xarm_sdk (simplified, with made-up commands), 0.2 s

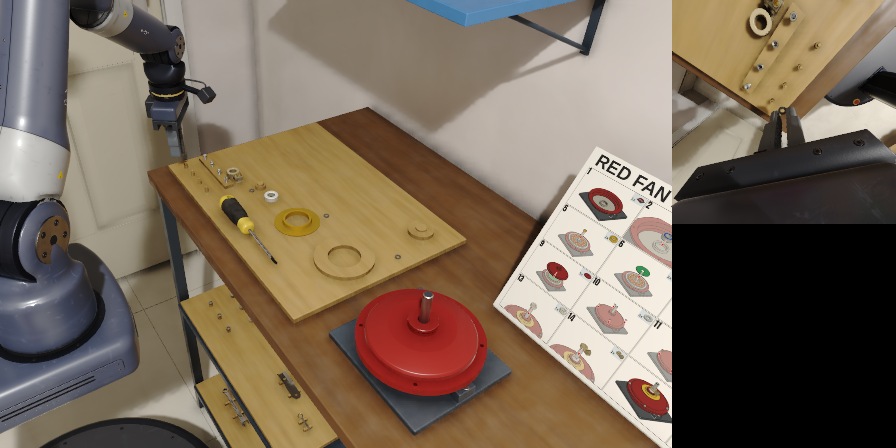R 400 306 70, -1 1 -100, -57 -82 0, 10. Base. Camera 52 -738 715, 46 63 -62, 82 -57 3
arm.set_servo_cartesian([400.0, 306.2, 69.7, -179.8, 0.5, -35.1])
arm.set_gripper_position(78)
base.move(0.0, 0.0, 0.0)

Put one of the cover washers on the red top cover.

arm.set_servo_cartesian([411.5, 266.7, 112.7, -179.9, 0.4, -41.1])
arm.set_gripper_position(60)
base.move(0.0, -0.2, 0.0)
